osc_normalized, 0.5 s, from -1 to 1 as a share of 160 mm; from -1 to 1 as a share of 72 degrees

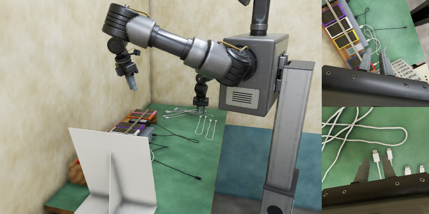R 531 -636 45, 9 -29 -95, -96 -29 0, 30. L 528 185 422, -13 -29 -95, -91 41 0, 20. Base. Camera -182 1120 732, 49 -81 -33, -86 -52 0

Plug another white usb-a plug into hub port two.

[-0.010, 0.001, -0.170, 0.012, 0.008, -0.001, 0.46, 0.000, 0.000, 0.000, 0.000, 0.000, 0.000, 0.64, 0.000, 0.000, 0.000]
